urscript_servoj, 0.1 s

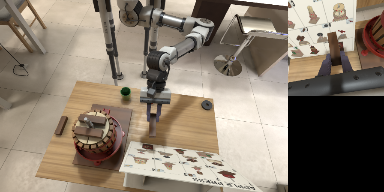R joints -70 89 78 123 112 72 -45, 776 47 940, 63 -10 -77, -16 -99 0, 25. Torso joints 564. Base. Camera 995 -36 1504, -49 9 -86, 11 99 4
servoj([-1.2301, 1.5457, 1.3659, 2.1390, 1.9590, 1.2543, -0.7833])
rq_move(197)
set_torso([0.564])
set_base([0.000, 0.000, 0.0000])

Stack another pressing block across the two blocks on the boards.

servoj([-1.1329, 1.5923, 1.3181, 2.1351, 1.9294, 1.2970, -0.8520])
rq_move(255)
set_base([0.000, 0.000, 0.0001])
